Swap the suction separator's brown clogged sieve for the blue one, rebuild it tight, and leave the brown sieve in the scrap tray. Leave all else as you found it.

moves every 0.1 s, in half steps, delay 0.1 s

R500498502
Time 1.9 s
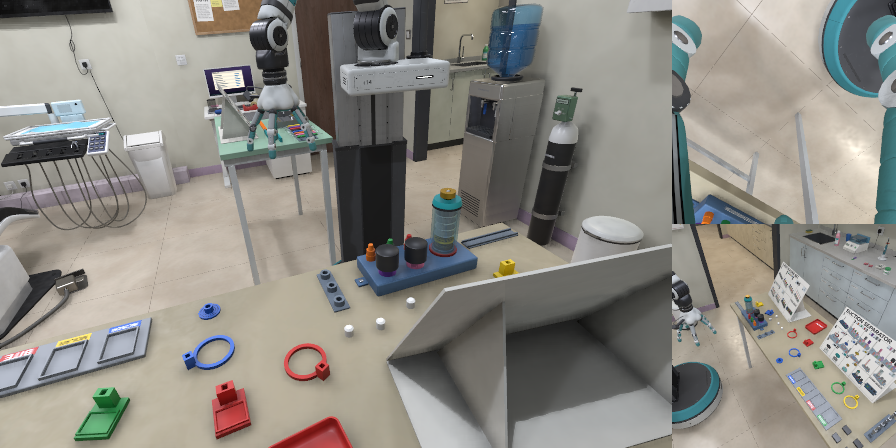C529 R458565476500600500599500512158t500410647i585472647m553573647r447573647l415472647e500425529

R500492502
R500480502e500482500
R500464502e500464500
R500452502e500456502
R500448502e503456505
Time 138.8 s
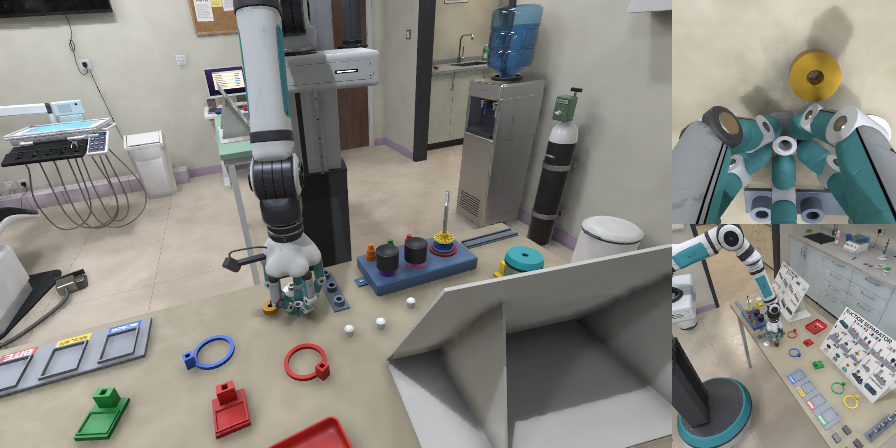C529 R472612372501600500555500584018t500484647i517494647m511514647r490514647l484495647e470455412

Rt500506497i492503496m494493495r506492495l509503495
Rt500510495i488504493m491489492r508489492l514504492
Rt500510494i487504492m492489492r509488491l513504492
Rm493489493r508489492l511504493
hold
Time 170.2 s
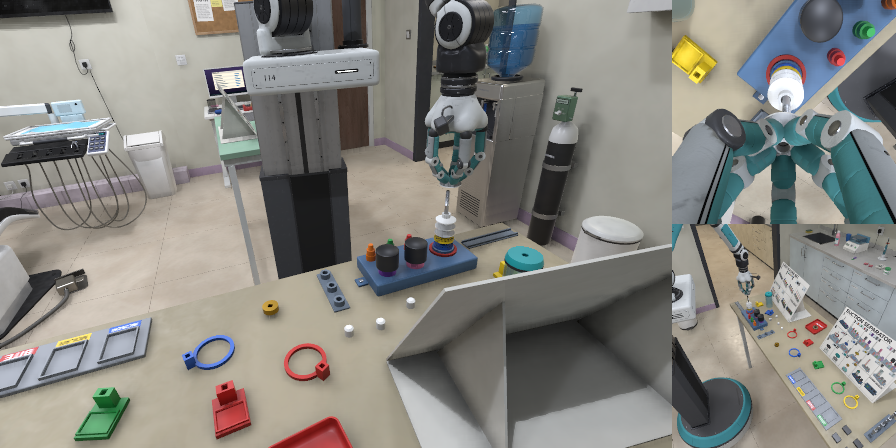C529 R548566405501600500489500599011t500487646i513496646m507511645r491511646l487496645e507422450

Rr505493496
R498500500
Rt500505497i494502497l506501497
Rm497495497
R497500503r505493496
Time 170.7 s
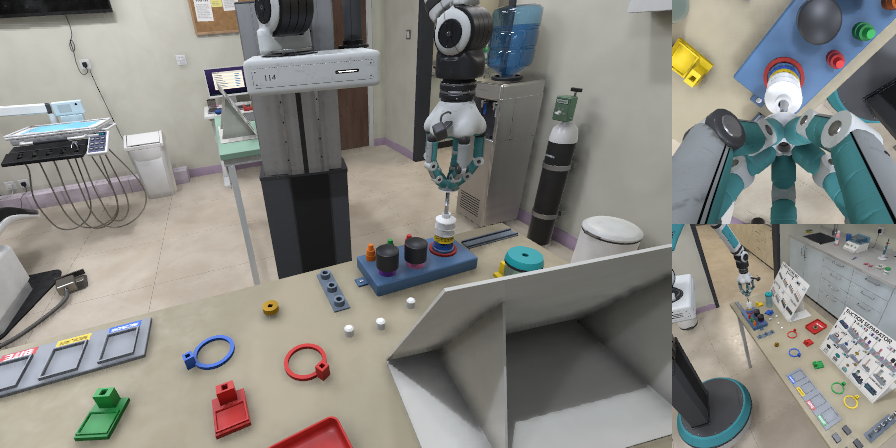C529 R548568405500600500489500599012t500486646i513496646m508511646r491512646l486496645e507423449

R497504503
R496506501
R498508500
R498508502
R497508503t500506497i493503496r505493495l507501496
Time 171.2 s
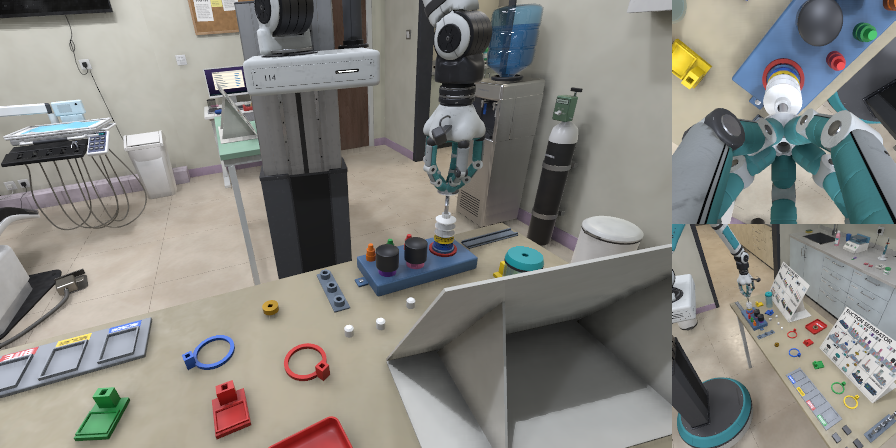C529 R548570405500600500489500599012t500486646i513495646m508511646r491512646l486496645e508424448

R496508501
R498504500
hold
hold
R497528503
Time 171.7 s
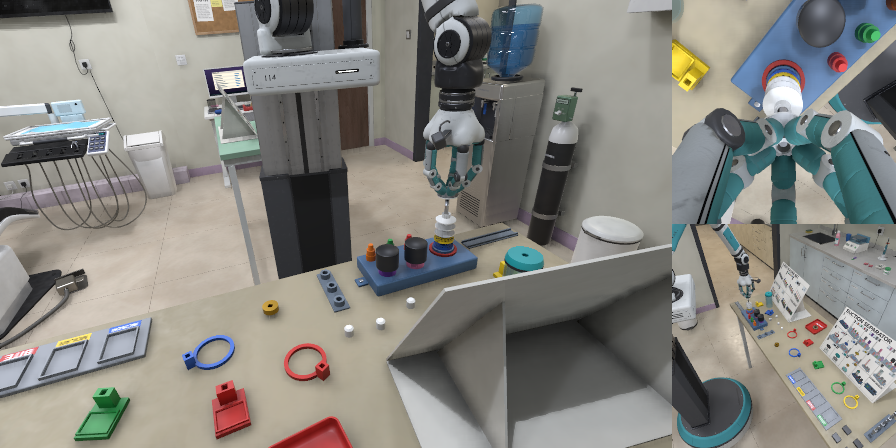C529 R548572405500600500489500599012t500486646i513496646m508511646r491512646l486496645e509425448

R498554502
R498552500t500507496i492503495m496494496r506492494l508502496
R498532500i490503494m495493495r507491493l509503495
R497512503i492503495m496494496r506492494l508502496
Rr506492495
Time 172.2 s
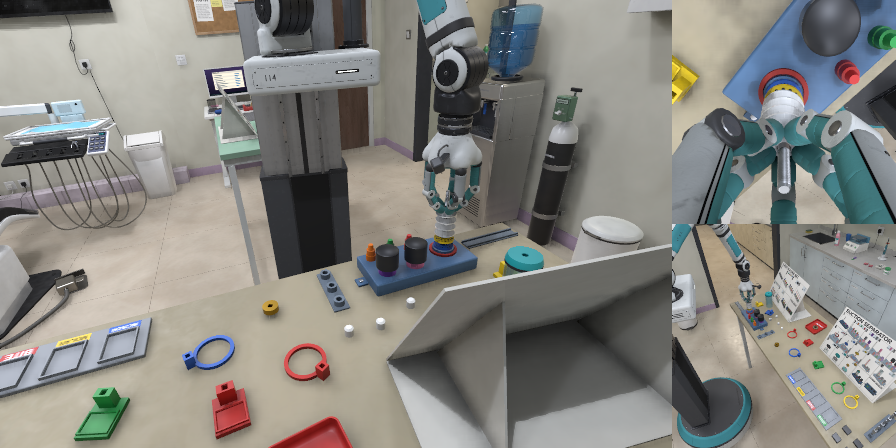C529 R548583405500600501489499599012t500486646i513496646m508511646r491512645l486496645e512432443

hold
hold
Rt500503498i496501498m498497498r503496497l504501498
R498498500500498500500t500499500i500500501m500499500r500500499l501500500
Ri501500500m500501500r500501500l499500500
Rm501501500r500501500
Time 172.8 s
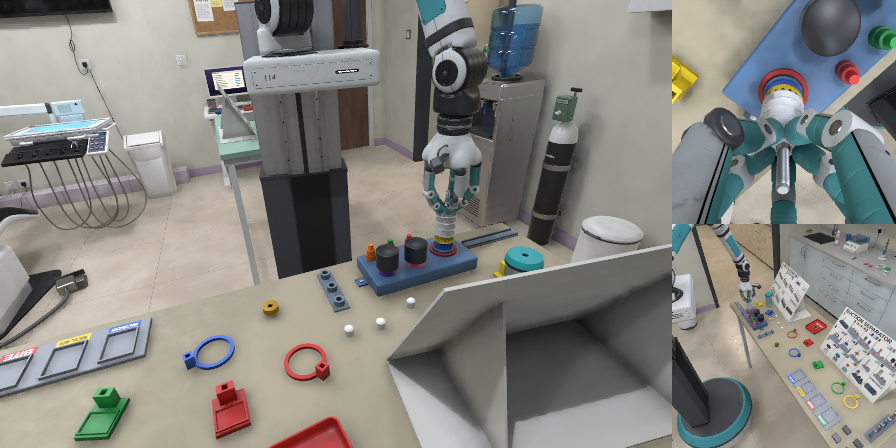C529 R548582405500600500489500599013t500485646i514495646m508511646r491512646l486496645e513432443

Rt500499500i501500500r500501500l499500500
Ri501500500m501501500r499501500l499499500
Rt500495500i505498500m503504500r497504500l495498500
Rt500495500i505498500m503504500l495498500
Rm503504501l496498501
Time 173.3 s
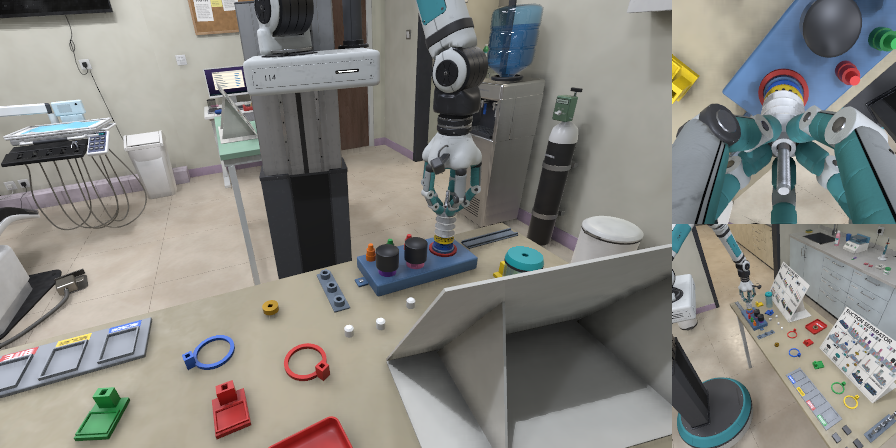C529 R548583405500600500488500599021t500482646i517495646m510514646r489515646l483495645e513432443

R498490502t500497501i503499501r499502501l497499501
R498470502t500495501i505498501m503504501r497504501l495498501
R497450503t500492500i508498500m505506500r495506500l492497500
R497436503t500490500i510497500m507508500r494508500l490497500
R501436494t500489500i511496500m507510500r493509500l489496500
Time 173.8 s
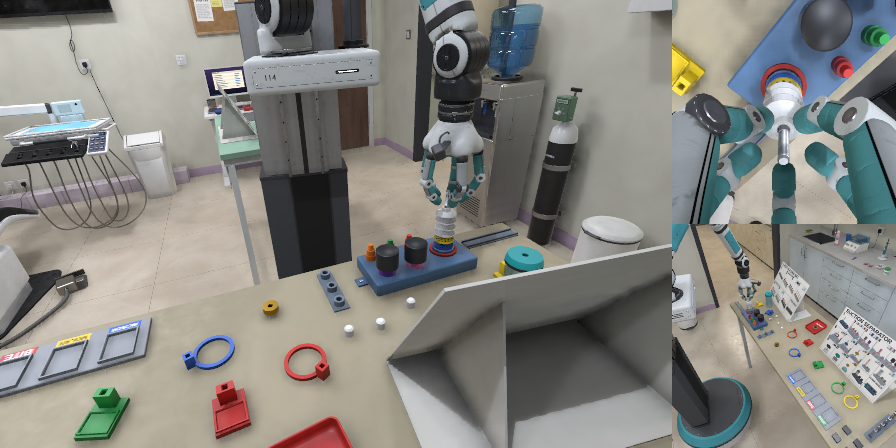C529 R548575405500600500488500599036t500473647i525492646m515521647r485521646l475492646e510428446

R513450475500502500500t500489500i511496500m507510500r493510500l489496500
R526470451t500489500i512496500m507510500r493510500l489496500
R540490423500504500500t500490500i511497500m507509500r493509500l489497500
R552504402500506500500t500493500
R557516397500506500500l496499500
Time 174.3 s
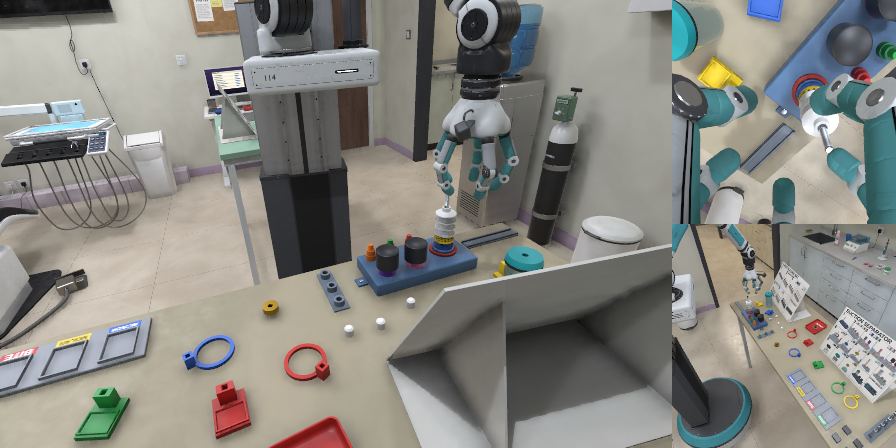C529 R555566391500600500491500600071t500456647i541487646m525535647r474535646l459487646e509427445

R554524400500506498500
R549534405498506498500r500501500
R540540421498504498500
R525546454
R510538481
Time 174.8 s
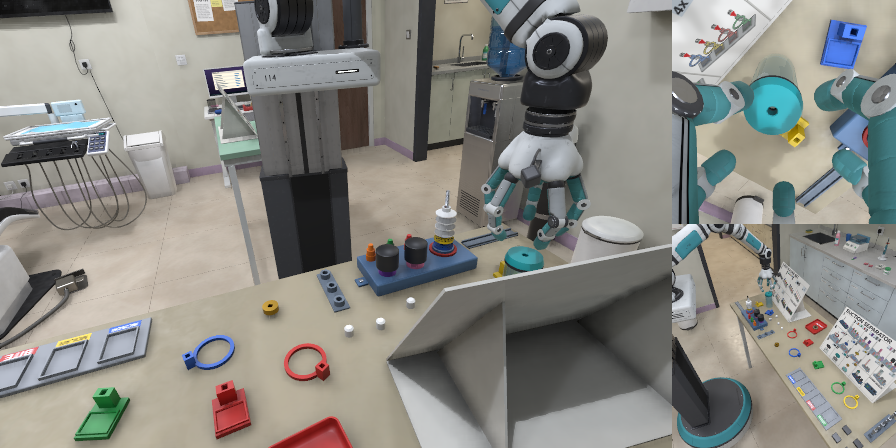C529 R568576366500600501495499600076t500454647i543486647m527537647r473537646l456486646e516451431

R502518498
hold
R497498503
hold
R497506503
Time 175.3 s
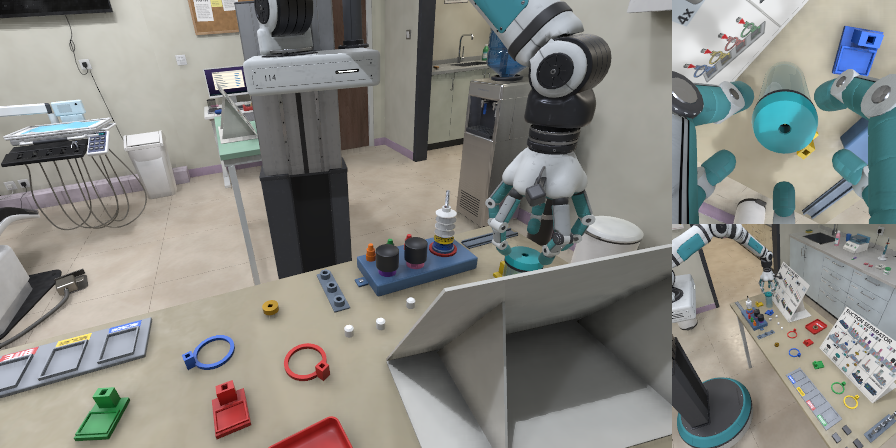C529 R569580365500600500495500600076t500454647i544486647m527537647r473537646l456486646e517456429

R499526504
R499542506
R499546504
R497546505
R497546503
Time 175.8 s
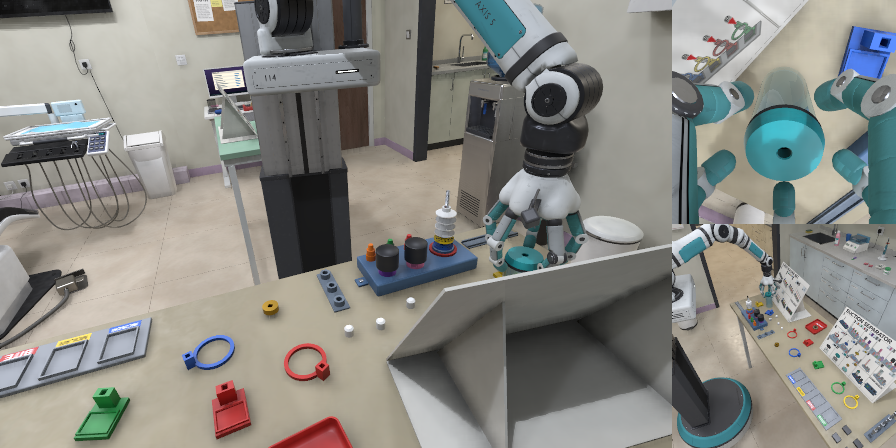C529 R569589365500600500495500600076t500454647i544486647m527537647r473537646l456486646e519462428

R498538502
R497520503
hold
hold
hold
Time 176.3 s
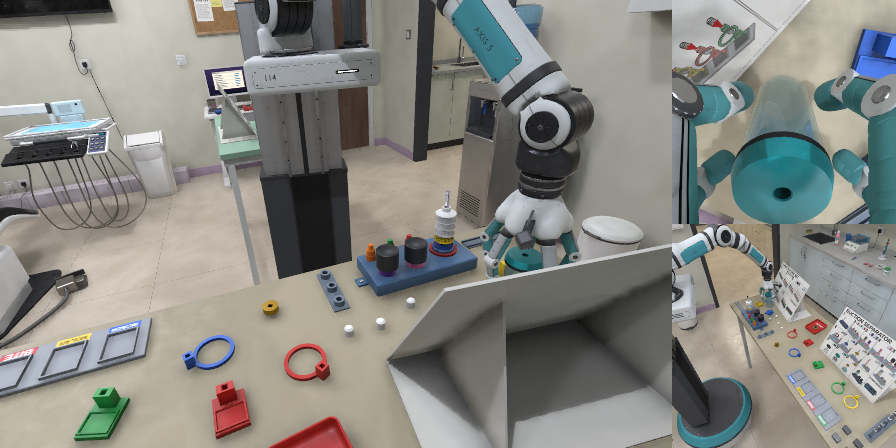C529 R569596366500600500495500600076t500454647i544486647m527537647r473537646l456486646e520468427

hold
Rt500501500i499500500m499499500r500499500
Rt500505500i496501500m497496500r502497500l504501500
Rt500508500i492502500m495494500r504494500l507502500
Rt500510500i490503500m494492500r506492500l510503500
Rt500505500i490503500m496495500r506491500l510503500
Rt500505500i495502500m497496500r503496500l504501500
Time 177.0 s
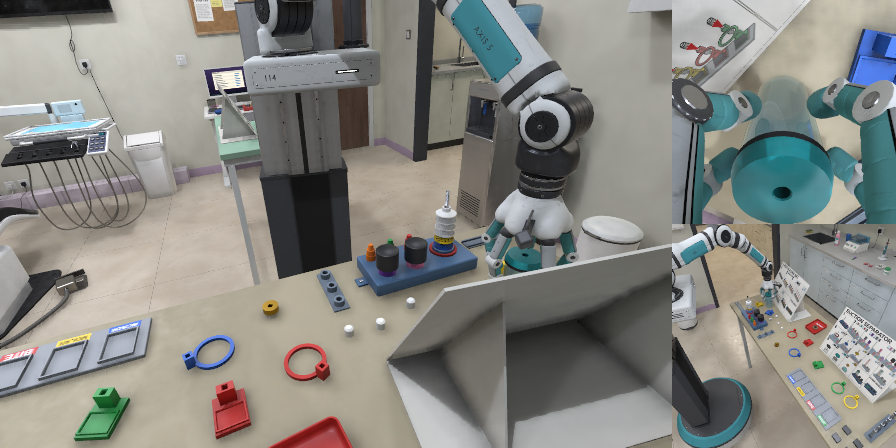C529 R569596366500600500495500600059t500463647i535488647m522530647r477531646l464488646e520468427

Rt500504500i497501500m497496500r503497500l504501500
Rt500504498i496501498m497496498r503497498l504501498
Rt500509496i487504495m492489495r508489495l513504495
Rt500514494i479507491m488483491r512483491l520507491
Rt500515494i479507490m488483490r512482490l520507491
Rt500514494m488484491
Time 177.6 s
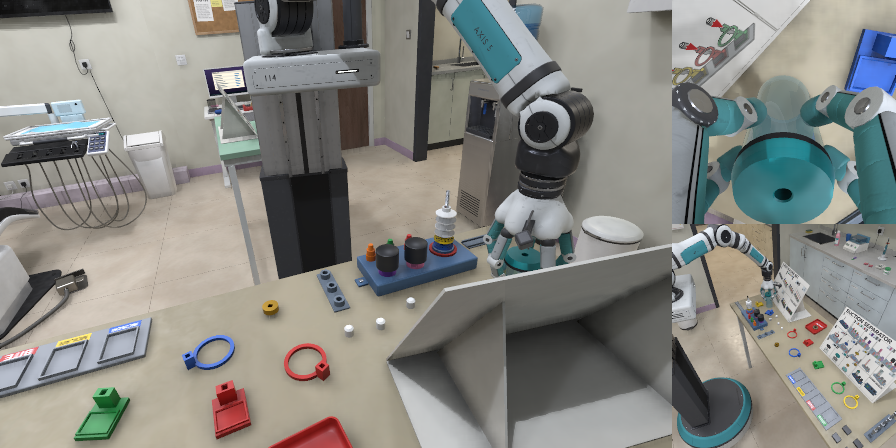C529 R569596366500600500495500600049t500468646i530490646m519526646r480527646l469490646e520468427

hold
hold
hold
R498496500
R498494500
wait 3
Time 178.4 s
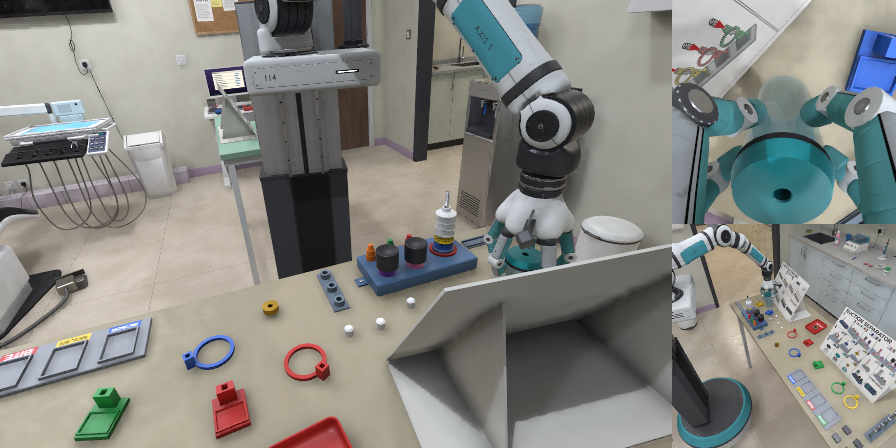C529 R569596365501600500495500600049t500468646i530490646m519526645r480526645l469490646e520468427

R497472503
R495444505
R491408514
R482384531
R470380552500498500500i480506491r513484491l520507491
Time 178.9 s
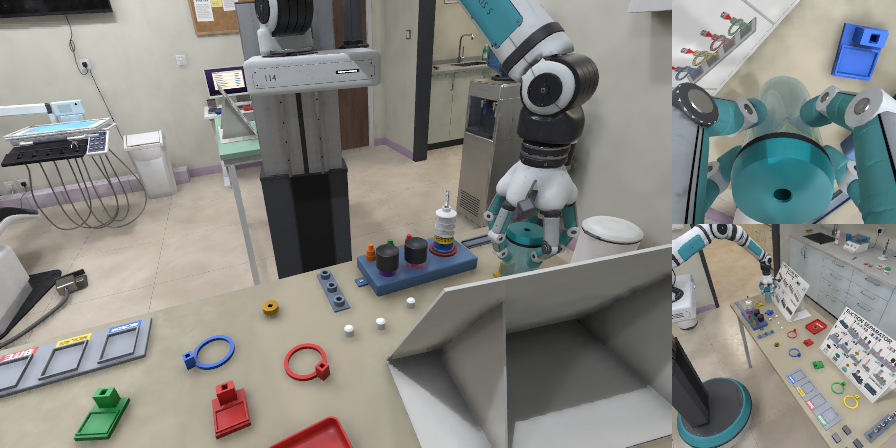C529 R568582367501600500496500600049t500468646i530490646m519526645r480526645l469490646e518458429

R459392573
R450404589500496502500
R444416598502494502500
R441428603502494502500
R442440601502494502500
